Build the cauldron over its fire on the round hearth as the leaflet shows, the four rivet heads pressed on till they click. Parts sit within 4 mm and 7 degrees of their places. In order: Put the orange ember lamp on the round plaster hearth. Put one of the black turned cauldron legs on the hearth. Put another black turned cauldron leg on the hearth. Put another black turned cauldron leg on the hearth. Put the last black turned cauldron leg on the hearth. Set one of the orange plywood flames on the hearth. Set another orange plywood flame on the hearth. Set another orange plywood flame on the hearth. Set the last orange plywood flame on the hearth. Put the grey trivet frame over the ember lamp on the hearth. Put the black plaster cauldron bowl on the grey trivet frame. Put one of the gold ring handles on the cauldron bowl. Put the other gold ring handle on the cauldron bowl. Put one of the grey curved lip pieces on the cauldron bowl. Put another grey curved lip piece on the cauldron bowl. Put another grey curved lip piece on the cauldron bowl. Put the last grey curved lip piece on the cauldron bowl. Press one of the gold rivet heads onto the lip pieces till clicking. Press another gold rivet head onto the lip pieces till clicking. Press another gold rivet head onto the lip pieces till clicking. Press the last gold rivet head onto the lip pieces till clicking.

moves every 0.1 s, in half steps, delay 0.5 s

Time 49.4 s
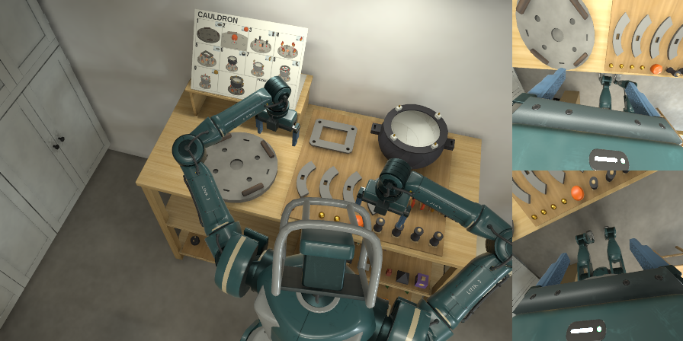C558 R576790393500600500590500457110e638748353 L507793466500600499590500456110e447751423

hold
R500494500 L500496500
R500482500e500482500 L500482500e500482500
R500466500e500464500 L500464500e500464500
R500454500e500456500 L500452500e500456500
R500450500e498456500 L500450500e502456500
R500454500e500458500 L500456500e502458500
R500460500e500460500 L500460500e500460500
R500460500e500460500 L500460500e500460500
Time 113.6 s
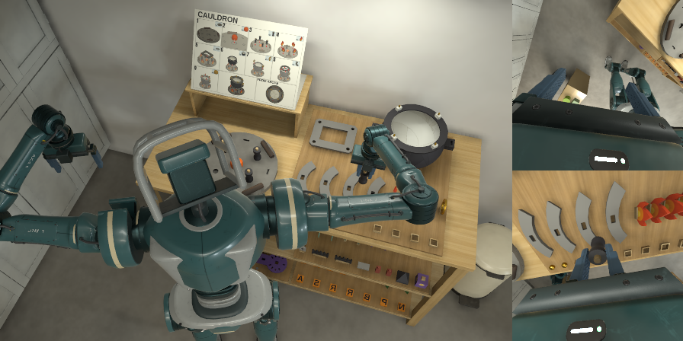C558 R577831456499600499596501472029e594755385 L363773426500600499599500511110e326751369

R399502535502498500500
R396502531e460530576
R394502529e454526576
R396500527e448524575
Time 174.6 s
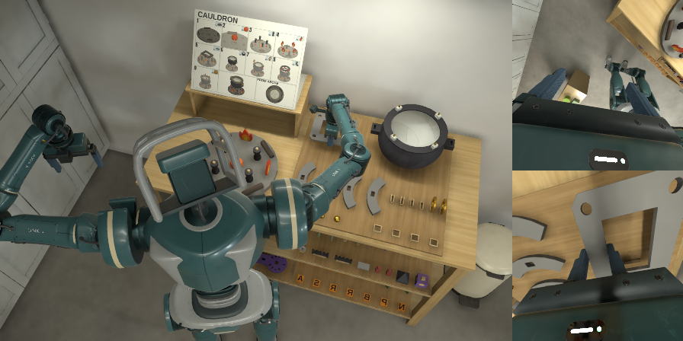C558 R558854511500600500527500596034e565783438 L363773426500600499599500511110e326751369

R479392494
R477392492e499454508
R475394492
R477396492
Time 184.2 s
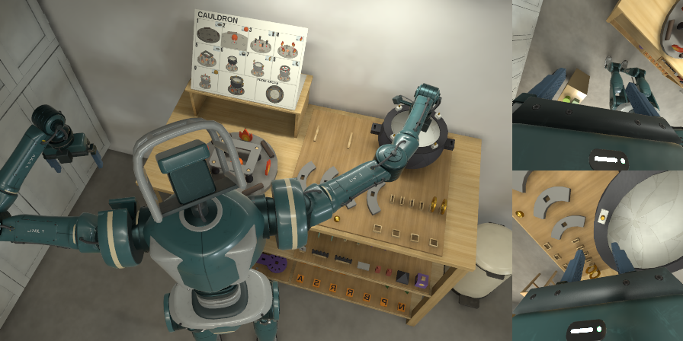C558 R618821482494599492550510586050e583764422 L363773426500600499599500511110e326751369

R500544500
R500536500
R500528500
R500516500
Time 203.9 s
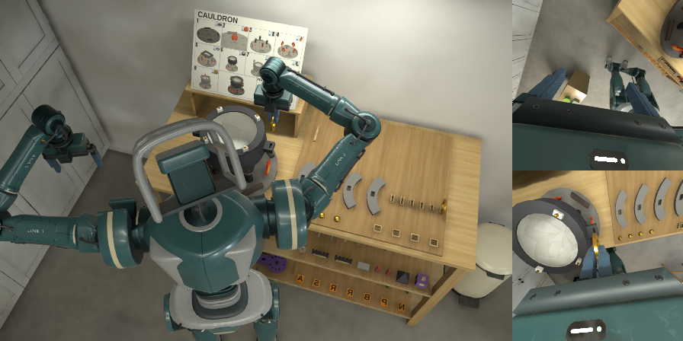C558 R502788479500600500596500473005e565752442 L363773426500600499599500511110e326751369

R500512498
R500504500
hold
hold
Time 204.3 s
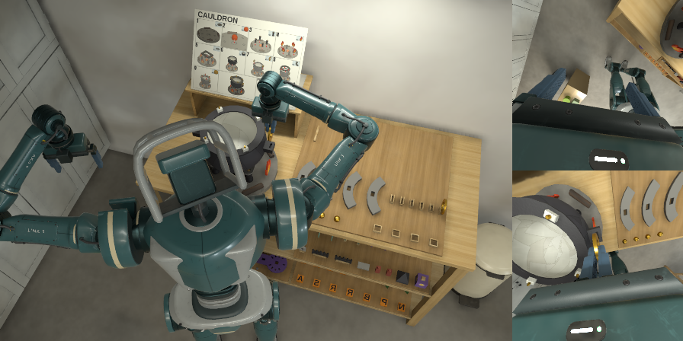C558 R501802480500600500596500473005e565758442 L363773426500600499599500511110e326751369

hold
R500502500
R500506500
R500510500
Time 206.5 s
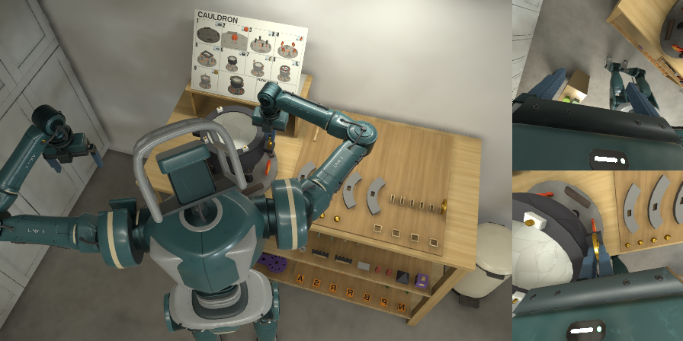C558 R501813480500600499596500473011e565763442 L363773426500600499599500511110e326751369

R500488500
R500472500
R500452500
R504440500
R520452496
R542470494502500500500
R570490492
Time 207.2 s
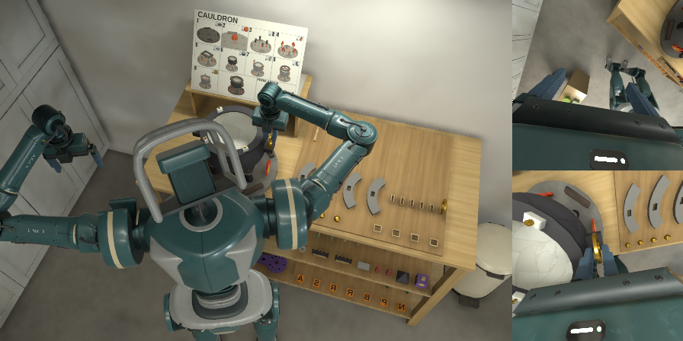C558 R501812480500600499596500473017e565763442 L363773426500600499599500511110e326751369

R591506488504500500500
R601520485504500498500
R603526483504500498500
R601528483506500497500
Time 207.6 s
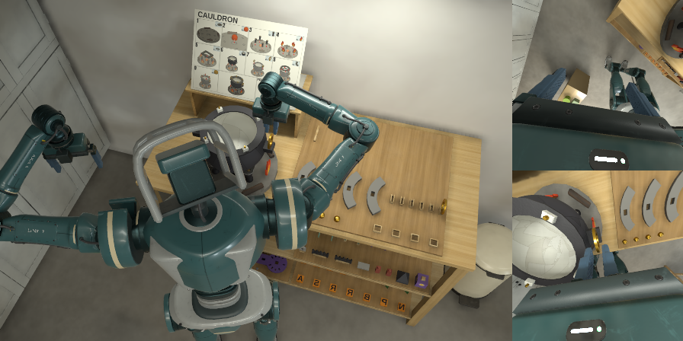C558 R503801479500600499596500473017e566759442 L363773426500600499599500511110e326751369

R603528481506500497500
R603528481506500497500
R603528481506500497500
R603530479506500497500
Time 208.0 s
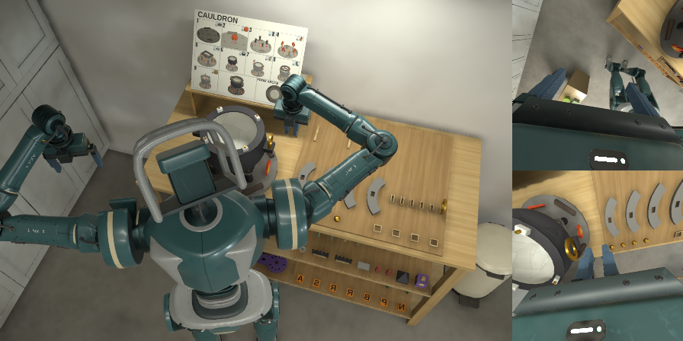C558 R521802477500600502596500473017e578760429 L363773426500600499599500511110e326751369

R601528479506500497500
R600528477508500497500
R600528475508500497500
R602528475506502497500e508494433
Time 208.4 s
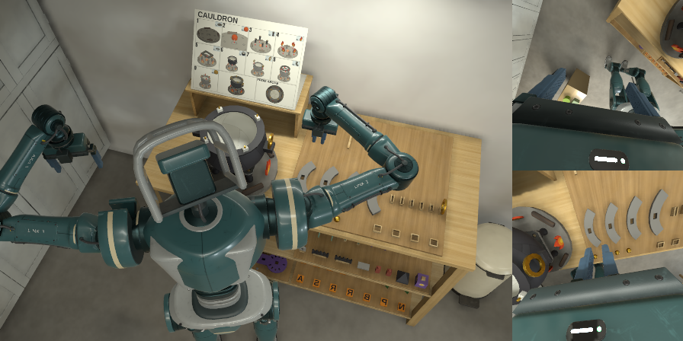C558 R543808473501600507596500473017e589761411 L363773426501600499599500511110e326751369

R600528475506502499500e505496441
R600528473508500499500e501496444
R600528473508500497500e500496452
R598528471508500497500
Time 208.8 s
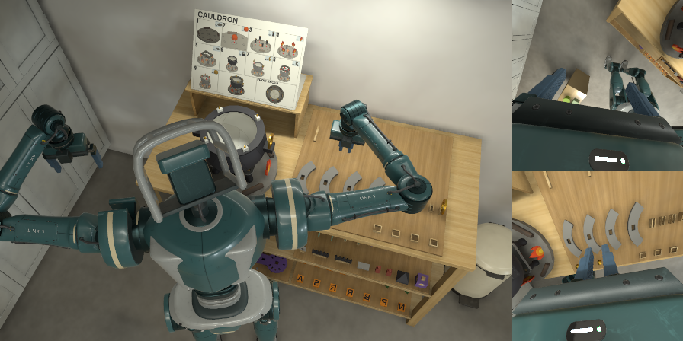C558 R566814468503599512596500473017e594760393 L363773426500600499599500511110e326751369

R598528469508500497500
R598528467506500497500
R598528467506500497500
R598526469506500497500
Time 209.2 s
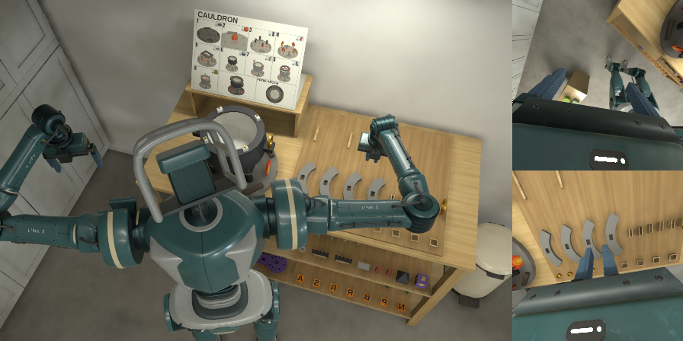C558 R588820463503598517596501473017e595758379 L363773426500600499599500511110e326751369

R598528467506500497500
R595528466506500497500e502512504
R595528464e503518508
R589534466504500498500
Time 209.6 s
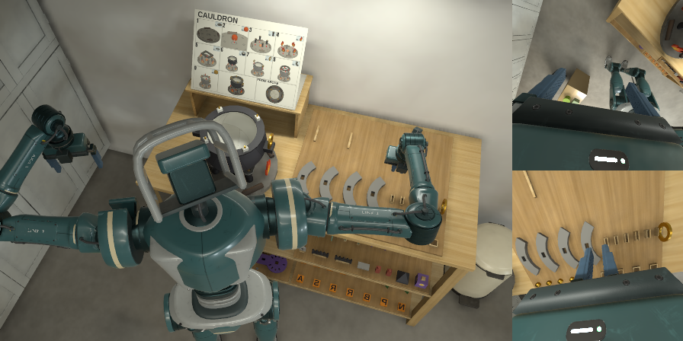C558 R610827456505597522596502473017e594758372 L363773426500600499599500511110e326751369

R584540469504500498500
R564544476
R545544482502500498500
R521534492
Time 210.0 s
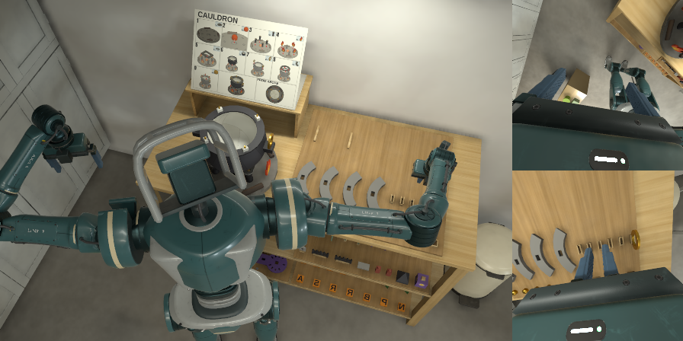C558 R632833449506596527596502473017e594759371 L363773426500600499599500511110e326751369

R508524497
hold
R500504500
hold
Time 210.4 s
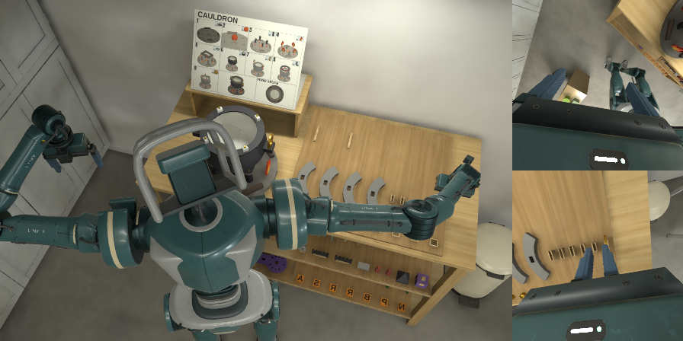C558 R650842442506595529596502473017e595762379 L363773426500600499599500511110e326751369

hold
hold
R498510500
R498520500
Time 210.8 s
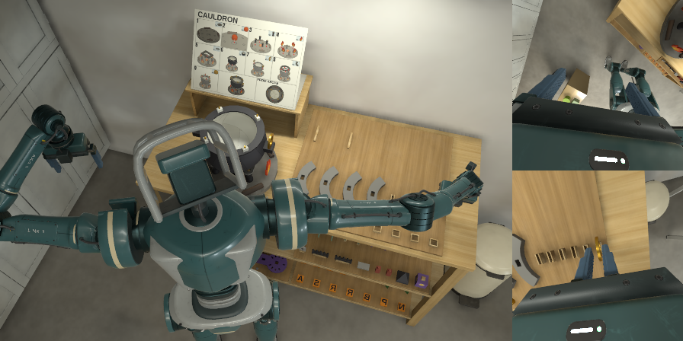C558 R652848441507595530596502473017e594763383 L363773426500600499599500511110e326751369

R498526500
R498528502
R500526502
R502520502
R500512500
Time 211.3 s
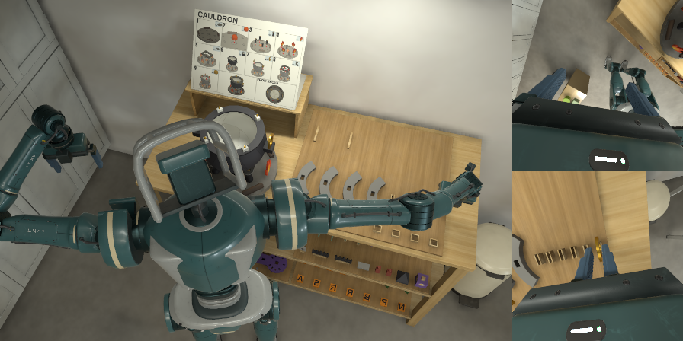C558 R652849441507595530596502473017e594764384 L363773426500600499599500511110e326751369

R500504498
hold
R500500500500498500483
hold
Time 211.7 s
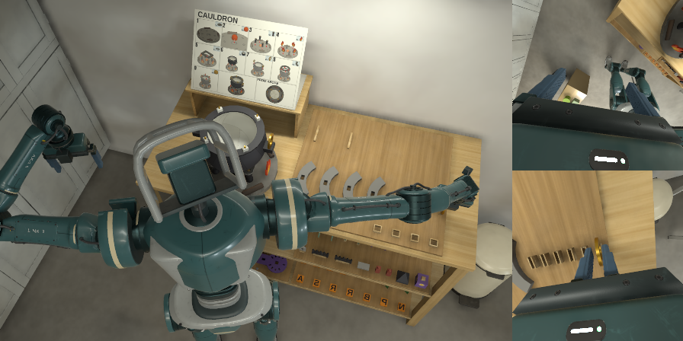C558 R652855441507595530596502472017e594764389 L363773426500600499599500511110e326751369

hold
hold
hold
hold
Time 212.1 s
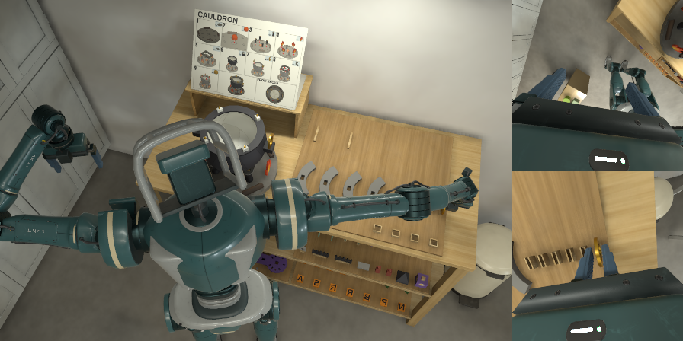C558 R652856441507595530596502472017e594764391 L363773426500600499599500511110e326751369

R500488500
R500474498e506490471
R500454498500502500500e507486459
R494440501e506484451
R467438511500500502500
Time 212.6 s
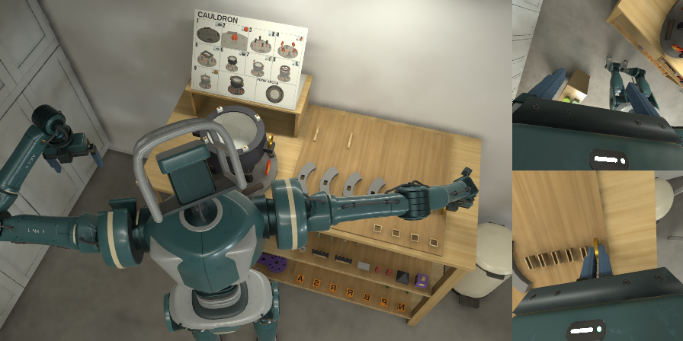C558 R652856441507595530596502473005e594764391 L363773426500600499599500511110e326751369

R436442524
R411444534500500500500
R393446541
R385452542
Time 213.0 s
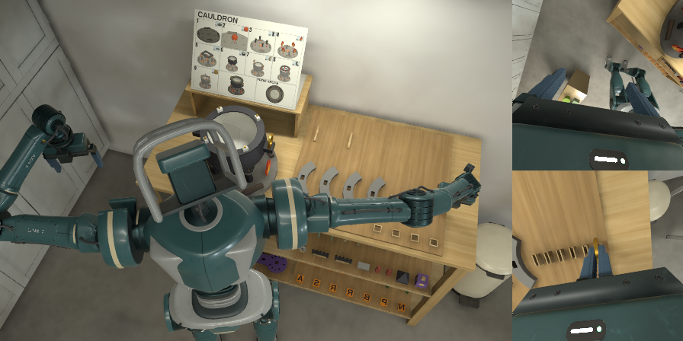C558 R652849441507595529596501473005e594763386 L363773426500600499599500511110e326751369

R381456542
R381456542
R379456543
R379456541
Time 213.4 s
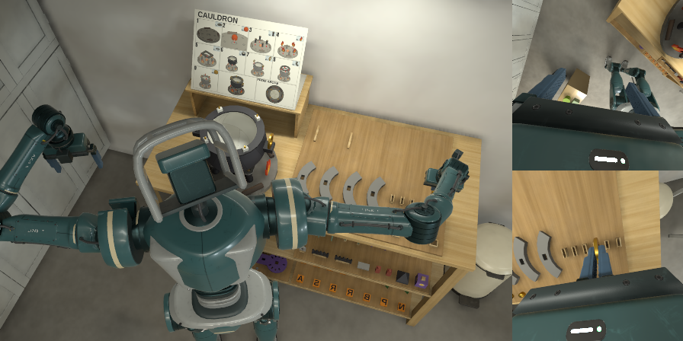C558 R636835447508595529596501473005e594758373 L363773426500600499599500511110e326751369

R379456541e504510524
R379456541e505514538
R381454540e506516550
R381456538e504516564
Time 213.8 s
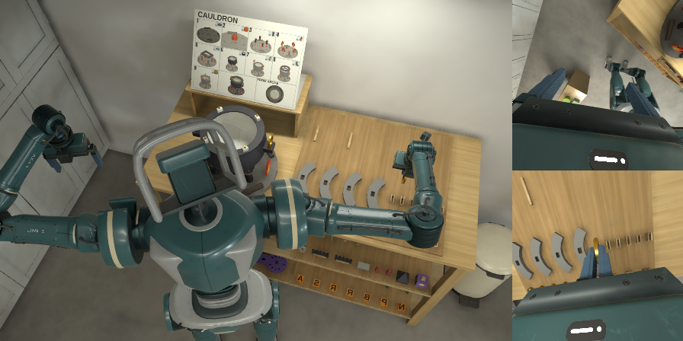C558 R611825456508595529596501473005e593753368 L363773426500600499599500511110e326751369

R381456536e501520576
R379456535
R379454537
R377454537
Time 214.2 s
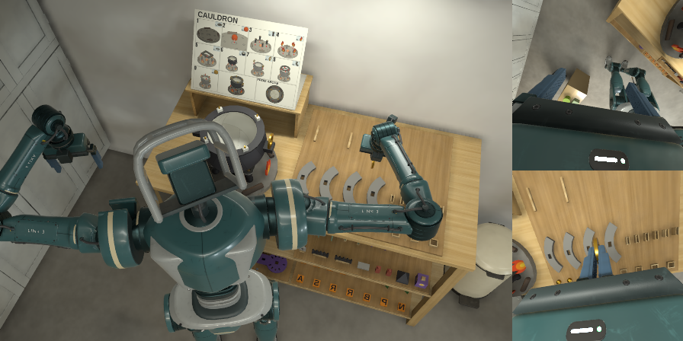C558 R584815464508595529596501473005e594754374 L363773426500600499599500511110e326751369

R377456535e464510620
R376458533e450498619 Le500498498
R376462531e438492618
R374466531
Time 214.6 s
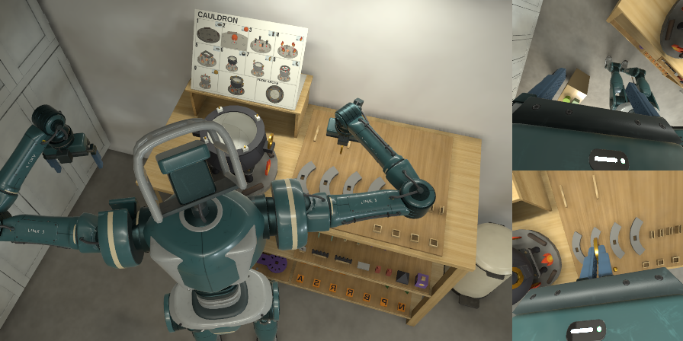C558 R557805472508595529596501473005e594759390 L363773426500600499599500511110e326751369

R374468531
R370474531502500500500e404482597 Le500500500
R370478531e399460581
R370482529e395456567
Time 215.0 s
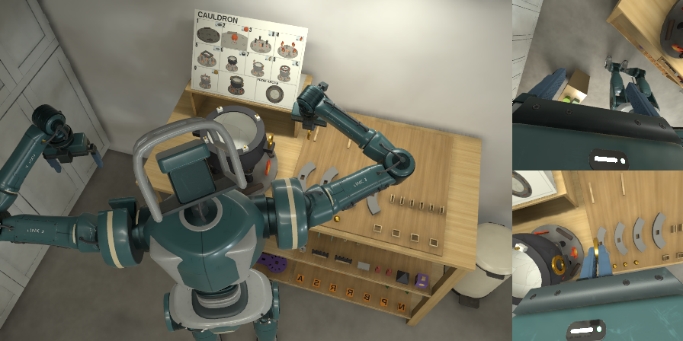C558 R530795480508595529596500473005e586761417 L363773426500600499599500511110e326751369

R372486529e389470558
R372490529e384482548
R368492527e379482537
R368494527
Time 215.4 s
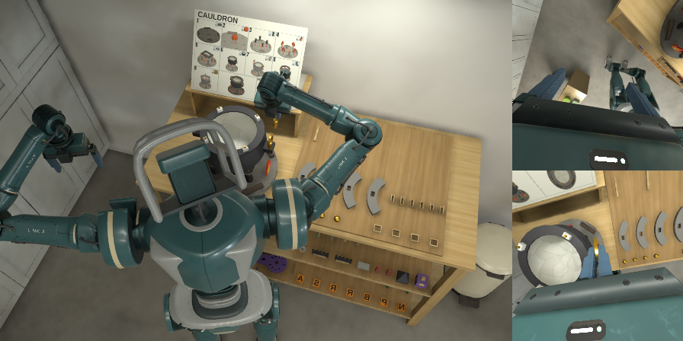C558 R502789487508595529596500473005e567759441 L363773426500600499599500511110e326751369

R370496525
R380500524
R393506521
R417516517
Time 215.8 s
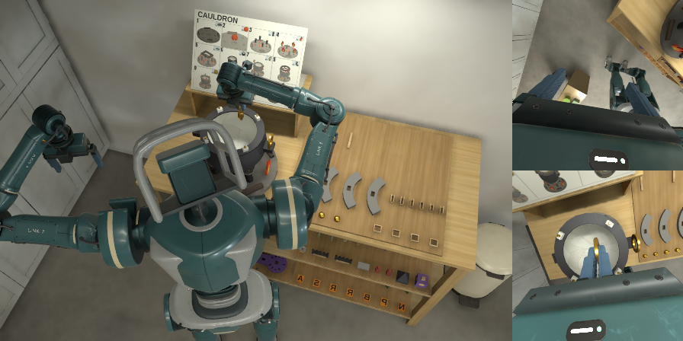C558 R474786493508595529596500473005e542751454 L363773426500600499599500511110e326751369

R441530513
R469554509
R488572505e494530505
R498574502500500500500
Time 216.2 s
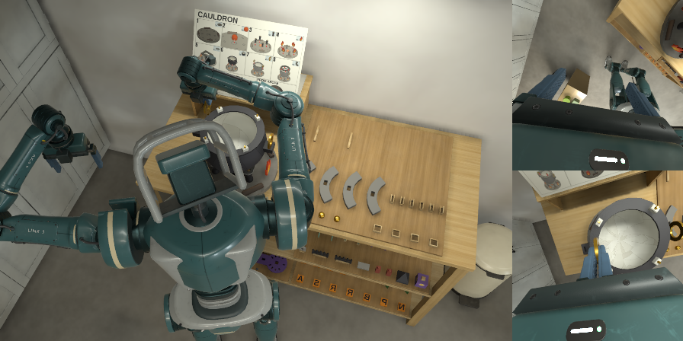C558 R446785499508596528596500472005e513749458 L363773426500600499599500511110e326751369

R502566500
R502550500
R500530500
R500512500
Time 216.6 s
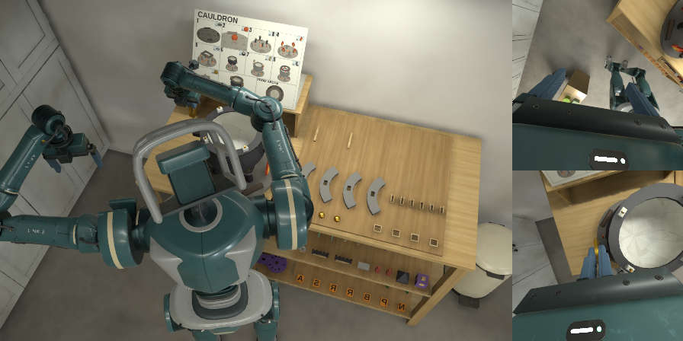C558 R435794501508595529596500473005e499752456 L363773426500600499599500511110e326751369

R500504500
hold
hold
hold
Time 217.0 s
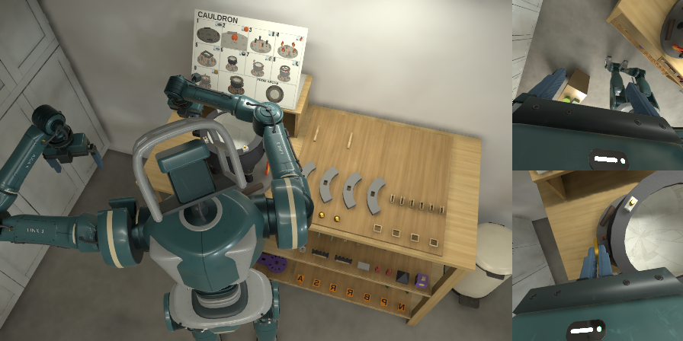C558 R434807501508595529596500473005e500758457 L363773426500600499599500511110e326751369

R500500498
R500502496
R500506496500500502500
R500510498
R500510500
R498510500
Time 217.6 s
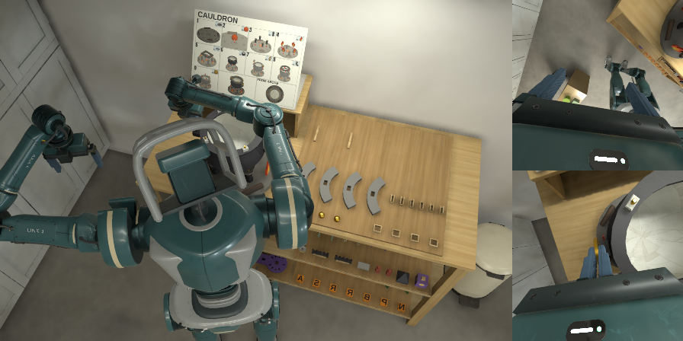C558 R434808501508595529596500473005e500759457 L363773426500600499599500511110e326751369

R498512500
R500512500
R500510500
R500510500
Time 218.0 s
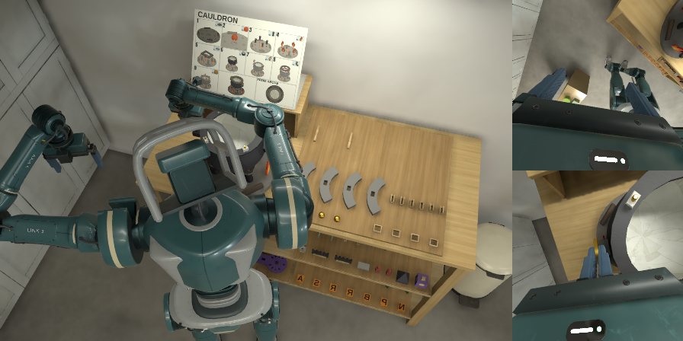C558 R434809500507595529596501473005e500760457 L363773426500600499599500511110e326751369

hold
hold
R500502500500500500512
hold
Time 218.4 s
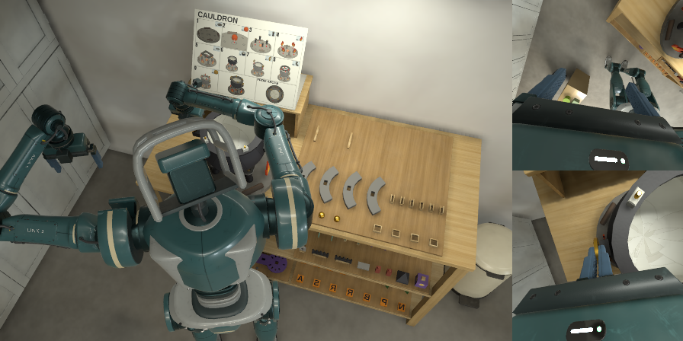C558 R434812500507595529596501473005e500762457 L363773426500600499599500511110e326751369

hold
hold
R500500500
hold
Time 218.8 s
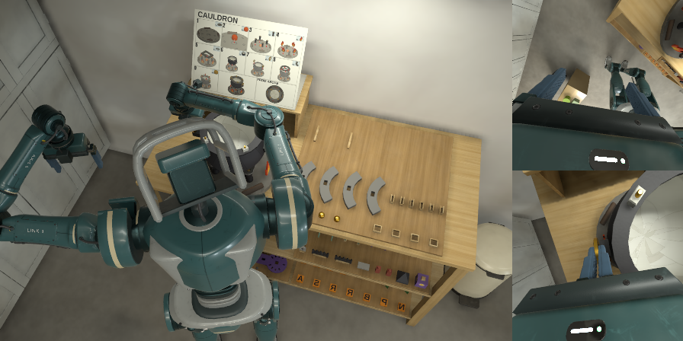C558 R434812500507595529596501473005e500762457 L363773426500600499599500511110e326751369

hold
R500488500
R500472500
R500452500
R504438498500500500533
R518438494
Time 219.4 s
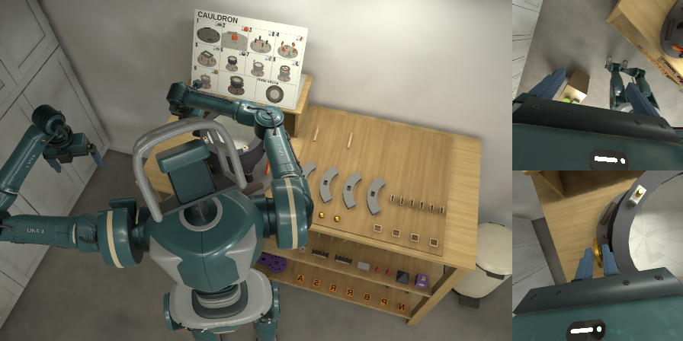C558 R434813500507595529596501473017e500762457 L363773426500600499599500511110e326751369

R539450491498500500500
R567464486494500501500
R587472480492500501500
R598478475492500503500e602494501
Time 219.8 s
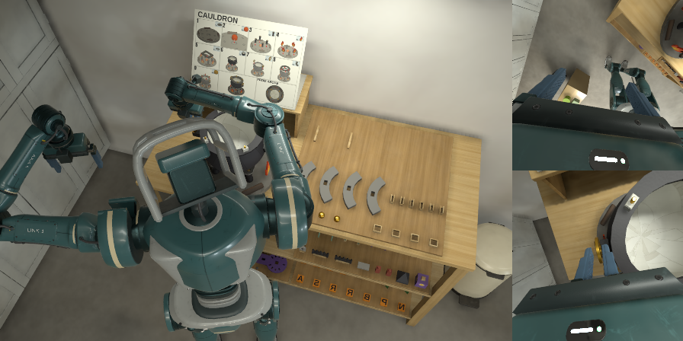C558 R434805500507595529596501473017e500760457 L363773426500600499599500511110e326751369

R600484473490500503500e602496495
R602488473488500501500e595498490
R600488475488500501500e599484479
R600490473488500503500e598484471
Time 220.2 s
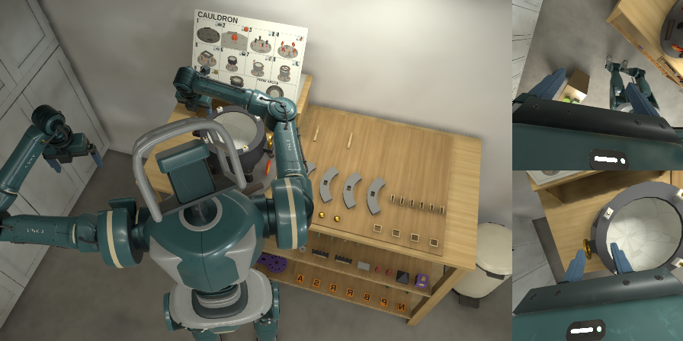C558 R445795497507596527596501473050e509755458 L363773426501600499599500511110e326751369

R600490473486500503500
R602492473486500503500
R604496473486500501500
R600506473488500501500
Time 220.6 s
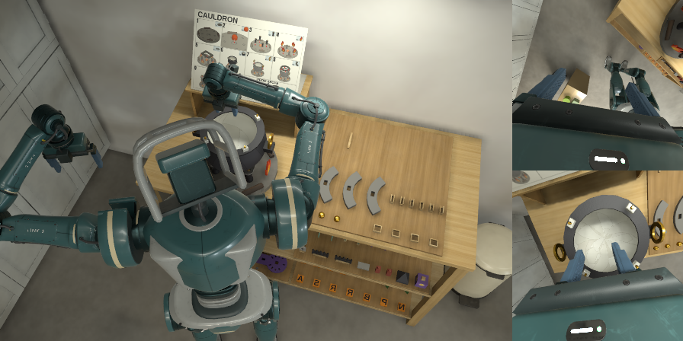C558 R467791492505598521596501473050e531754457 L363773426500600499599500511110e326751369

R598520475488500501500
R592536478490502503500
R584554479492502503500e565520442
R571570480492500501500
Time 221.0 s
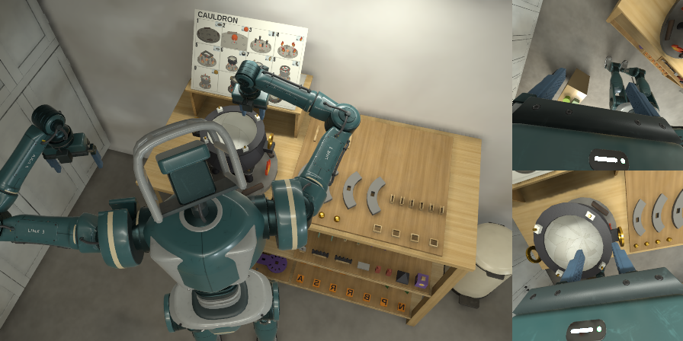C558 R490789486502599512596501473050e552753450 L363773426500600499599500511110e326751369

R559582485
R545594488496500498500
R533598491
R525602492498500500500
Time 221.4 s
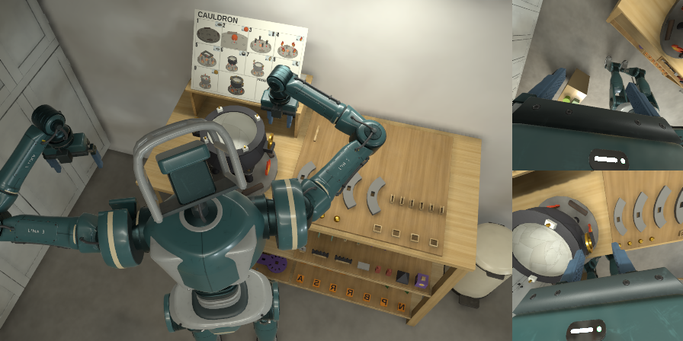C558 R511795480500600505596501473050e569758439 L363773426501600499599500511110e326751369

R522602494
R520602494
R518600494
R516600495500500500500
